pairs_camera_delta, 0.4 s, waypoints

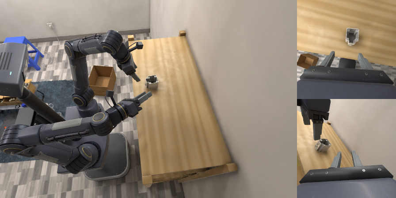R -10 -19 688, 73 -50 47, 55 2 -83, 33. L -63 -132 802, 35 39 85, 22 85 -48, 75. Camera 2034, 0 -50 -87

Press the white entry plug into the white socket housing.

done
